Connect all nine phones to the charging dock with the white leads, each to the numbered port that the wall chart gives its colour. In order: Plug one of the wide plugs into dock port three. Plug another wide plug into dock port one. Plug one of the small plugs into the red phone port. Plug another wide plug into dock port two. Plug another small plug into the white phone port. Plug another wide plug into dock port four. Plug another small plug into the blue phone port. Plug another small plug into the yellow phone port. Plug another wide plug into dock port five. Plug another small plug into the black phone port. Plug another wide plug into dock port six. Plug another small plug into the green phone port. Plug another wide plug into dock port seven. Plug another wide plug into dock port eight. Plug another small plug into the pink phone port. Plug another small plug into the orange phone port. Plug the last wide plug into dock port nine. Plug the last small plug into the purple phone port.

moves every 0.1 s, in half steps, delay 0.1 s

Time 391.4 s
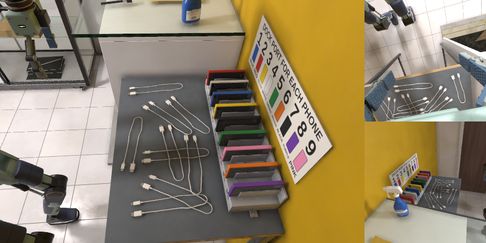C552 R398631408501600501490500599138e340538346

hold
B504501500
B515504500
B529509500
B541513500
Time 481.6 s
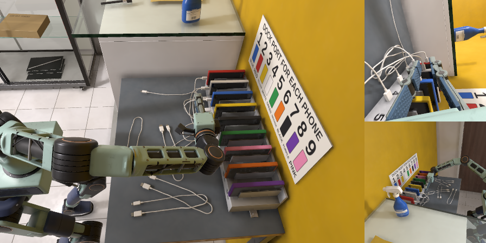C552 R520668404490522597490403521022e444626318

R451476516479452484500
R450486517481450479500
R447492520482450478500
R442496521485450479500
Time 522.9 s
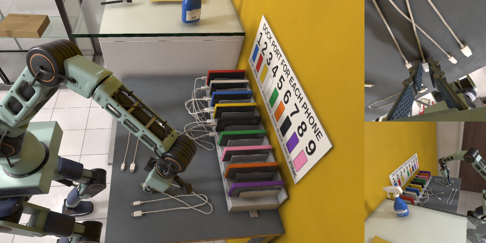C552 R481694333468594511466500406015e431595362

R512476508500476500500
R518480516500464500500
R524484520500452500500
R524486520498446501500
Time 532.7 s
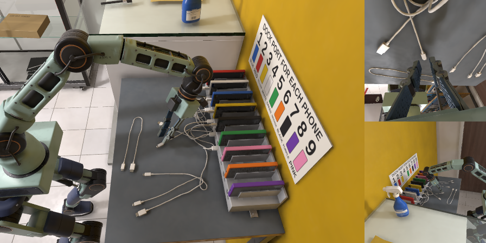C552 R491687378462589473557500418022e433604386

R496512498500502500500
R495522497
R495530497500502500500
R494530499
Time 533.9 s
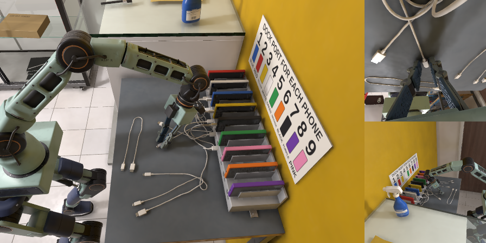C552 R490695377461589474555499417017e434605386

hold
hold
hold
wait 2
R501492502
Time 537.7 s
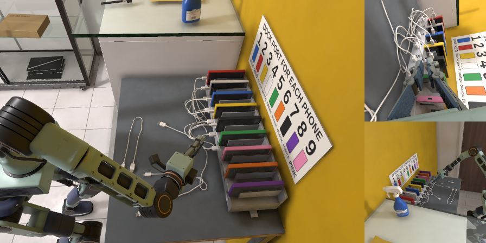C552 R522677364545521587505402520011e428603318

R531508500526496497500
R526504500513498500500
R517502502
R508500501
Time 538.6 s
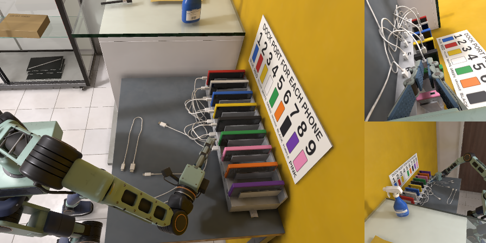C552 R530678363542501591501400500011e436619312

R518500503
R522500502
R522500502
R523500500500504500500
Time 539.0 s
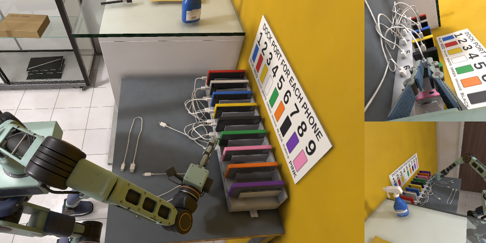C552 R533678364541501591501400500011e438621312

hold
hold
R504502502
R500500500
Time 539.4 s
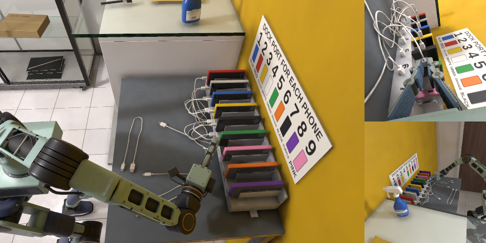C552 R534678364541500591501400500011e439622313

R500500500
hold
hold
R500502500500500500514
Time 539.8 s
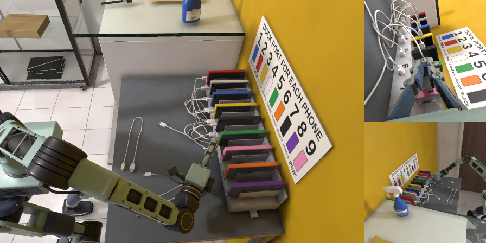C552 R534678364543501590501400500011e438621312

hold
hold
hold
hold
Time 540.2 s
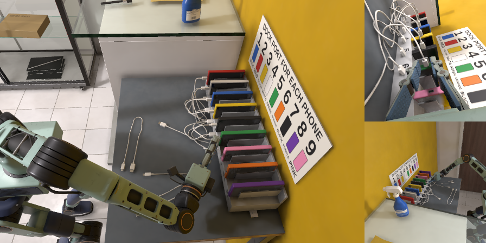C552 R534678364543501590501400500025e438621312

hold
R495498491
R489498480500498500500
R484494474494492499500
R483490475486486498500
R484480487476476496500
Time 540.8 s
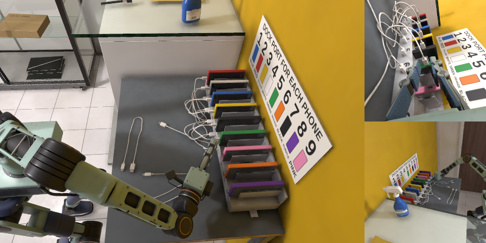C552 R532678360540502591501400502025e438621311

R488474502467466494500
R490470513464460490500
R490468516464458488500
R489472519466458486500
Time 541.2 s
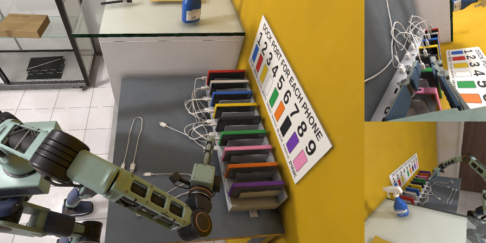C552 R529672360519522596493403524025e440620317

R486476521466458484500
R483484524469456481500
R482490525471456480500
R481500528472456479500
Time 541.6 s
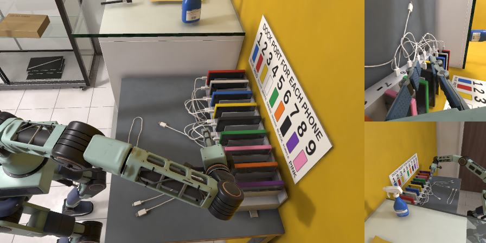C552 R526667364493546588470414542025e447625326

R478504530476454476500
R477510529480454475500
R476510527481454474500
R474510529481454474500
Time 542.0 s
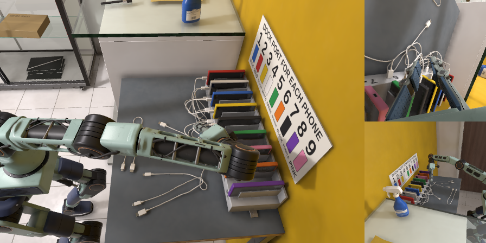C552 R521668370475565572441431542025e453630336

R473512530483452473500
R473514530487452472500
R473512530490452472500
R471512528493450472500
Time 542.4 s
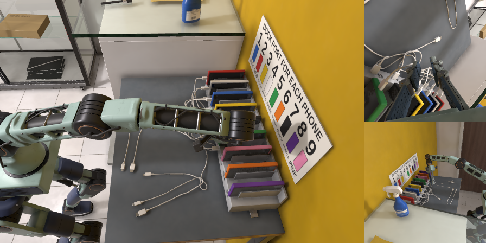C552 R516671376468579553416451523025e450621346

R471514528494450474500
R470516529497450474500e468448536
R470514529498450476500
R467516529502448478500
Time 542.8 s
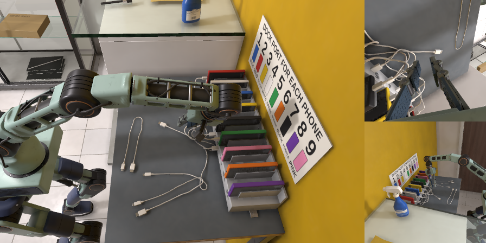C552 R509674383468587537405470489025e444609354

R467516529504448479500
R469518528505448481500
R470518529506448482500
R470522529506446485500
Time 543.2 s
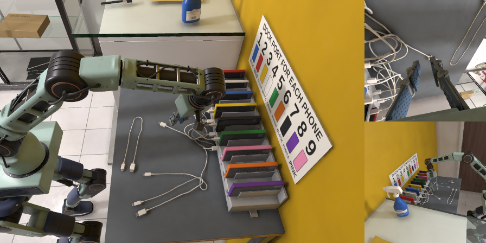C552 R502678389470592527413486452025e437601358

R471524528506444488500
R474528526507448489500
R476528522507452492500
R480520516503464495500
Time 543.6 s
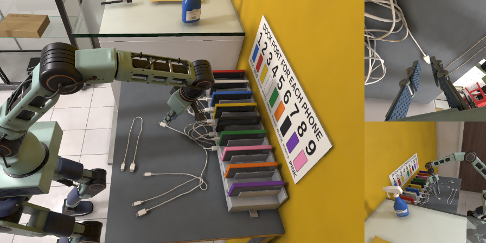C552 R496683396470594519440497420025e434598360

R487512513502476496500
R495504507
hold
R500500500500500500500
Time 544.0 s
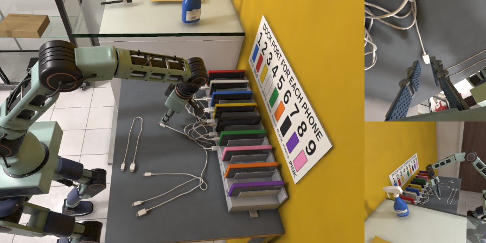C552 R493687398470594514456500410025e433597361

hold
R500502500
R497512500501498502500
R493524498
R495530497
R496530498
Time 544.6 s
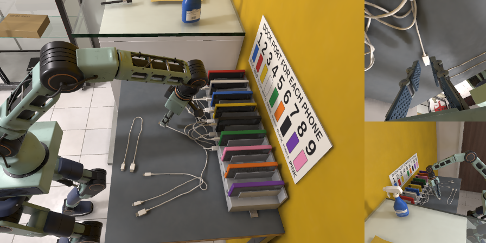C552 R492689398469594515458500409025e434598361

R497524500
R498516501
R500508500
hold
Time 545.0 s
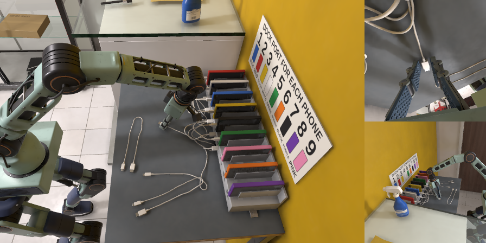C552 R491694398469594515457500410025e435599361

hold
R500500500502500499475
hold
hold
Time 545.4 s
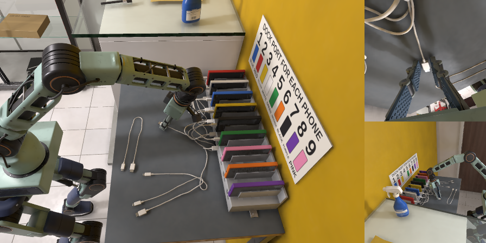C552 R491695398470594515457501410021e435599361

hold
hold
hold
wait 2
R500492500
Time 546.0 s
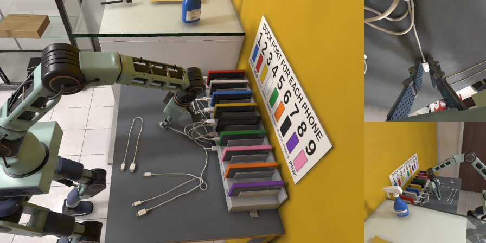C552 R491695398470594515457501410015e435598360

R503482500
R506468498
R509458492498504501500
R513456484498514501500
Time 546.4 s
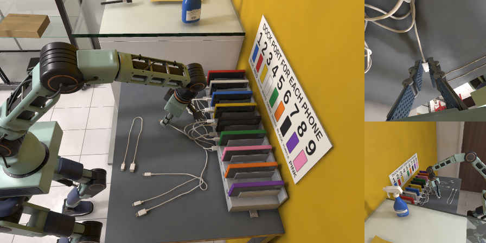C552 R492690398470594515457501410015e434598360

R518460478500526500500
R523468468500542500500
R528474462500552500500
R532480456502556499500
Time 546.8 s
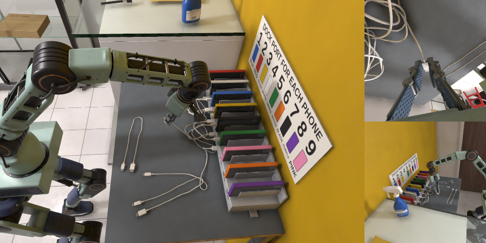C552 R497681392474594522436500423015e432595358

R533482458502556499500
R533484458500556500500
R533484458500556500500e485488491
R533484455500558500500e485486494
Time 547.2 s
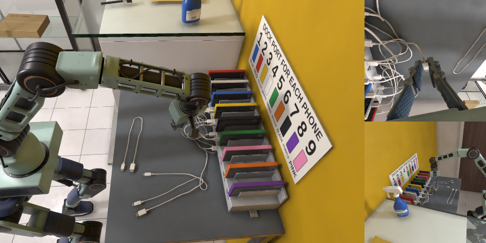C552 R504677382486594531410501457015e429593353

R533484458500558500500
R533484461500556500500
R533484461500556500500
R533484458499556498500
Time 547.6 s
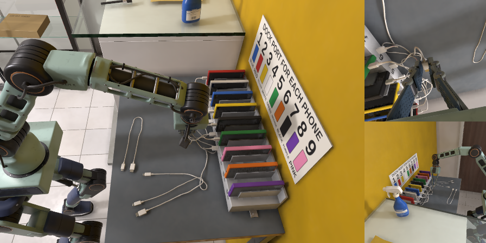C552 R511674373501594535400501501015e426590351

R531484459499556498500
R533484461500556500500
R533486461500556500500
R532492464499556498500
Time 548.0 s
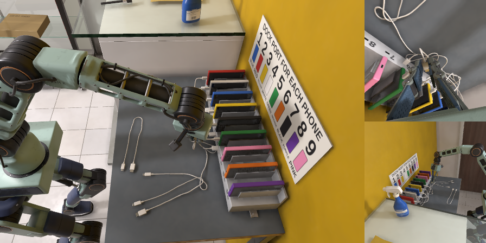C552 R519670364515594532410500543015e423588351

R529502469499558498500
R523520474500558500500
R518534478500556500500
R513546482499556498500
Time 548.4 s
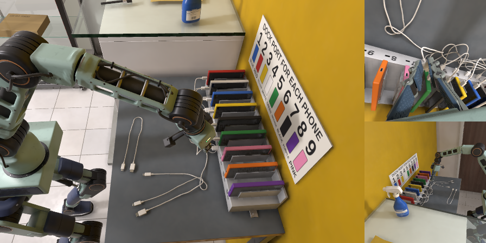C552 R525673358528593523436500577015e421586353

R509550485499556498500
R504550486499556498500
R504548486497552500500
R511538491498540501500
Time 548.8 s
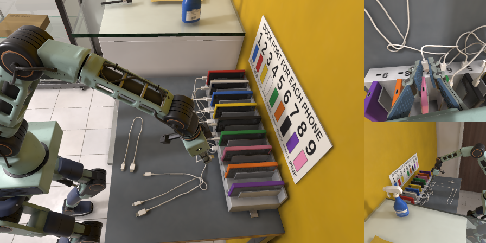C552 R527683354535593509474500597015e421586359

R519526495500528500500
R519514498500514500500
R516504500
hold
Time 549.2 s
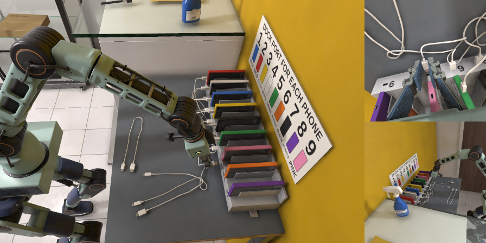C552 R530688353536593503491501600015e424589363

hold
hold
R506500501
R514500502
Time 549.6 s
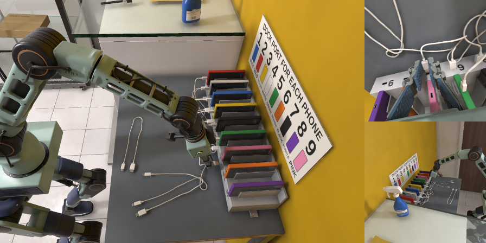C552 R531688353536593503491501600015e425590363

R520502502500502500500
R524502501
R524500501
R525500503
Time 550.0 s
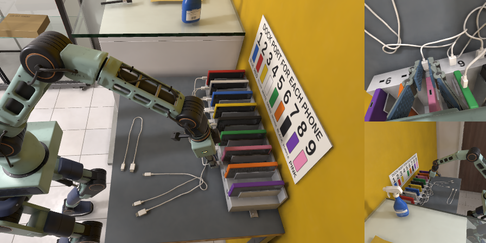C552 R534688354535594502492500600015e428592364

R522500502
hold
R506500501
R500500500
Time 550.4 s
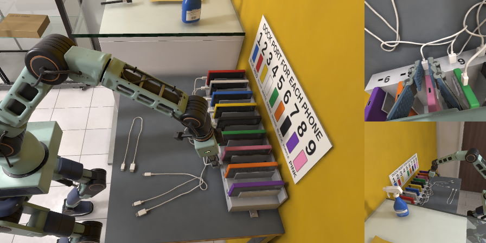C552 R536688354534594502492500600015e430594364

hold
hold
R500500500499500498510
R500500500499500498507
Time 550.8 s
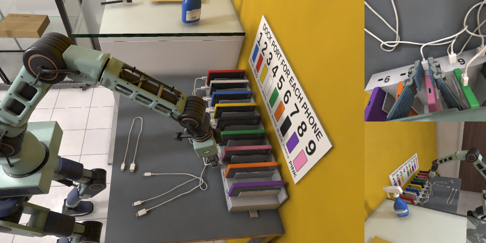C552 R536688354536593502492501600015e429593364

hold
hold
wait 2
R497490500
R492480499501500502503
